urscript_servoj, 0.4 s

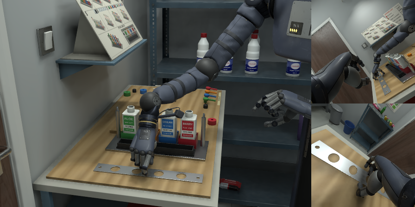R joints 35 14 -28 55 50 -53 -40, 633 -149 23, 0 0 -100, 71 71 0, 35, tips 16 12 111, 15 82 113, 6 43 75, -10 40 66, -22 39 60. L joints -7 55 -30 126 140 -9 -100, 398 92 241, 44 -63 -64, -37 53 -77, 24, tips 15 -20 124, 15 -74 126, 7 -43 74, -10 -40 66, -22 -39 60. Torso joints 844. Base. Camera 1127 659 610, -51 -79 -35, -84 55 -1
servoj([0.6133, 0.2451, -0.4841, 0.9592, 0.8690, -0.9246, -0.7068]) # right
rq_move(162) # right
set_thumb([0.016, 0.012, 0.111]) # right
set_index([0.015, 0.082, 0.113]) # right
set_middle([0.006, 0.043, 0.075]) # right
set_ring([-0.010, 0.040, 0.066]) # right
set_little([-0.022, 0.039, 0.060]) # right
servoj([-0.1189, 0.9629, -0.5289, 2.2028, 2.4399, -0.1582, -1.7456]) # left
rq_move(192) # left
set_thumb([0.015, -0.020, 0.124]) # left
set_index([0.015, -0.074, 0.126]) # left
set_middle([0.007, -0.043, 0.074]) # left
set_ring([-0.010, -0.040, 0.066]) # left
set_little([-0.022, -0.039, 0.060]) # left
set_torso([0.844])
set_base([0.000, 0.000, 0.0000])

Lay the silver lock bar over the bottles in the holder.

servoj([0.6206, 0.2277, -0.4824, 0.8967, 0.8840, -0.8899, -0.7497]) # right
set_thumb([0.015, 0.012, 0.112]) # right
set_middle([0.006, 0.043, 0.074]) # right
set_ring([-0.011, 0.040, 0.066]) # right
set_little([-0.021, 0.039, 0.060]) # right
servoj([-0.1178, 0.9630, -0.5302, 2.2027, 2.4396, -0.1575, -1.7453]) # left
set_middle([0.006, -0.043, 0.074]) # left
set_little([-0.022, -0.039, 0.059]) # left
set_base([0.000, 0.000, 0.0005])
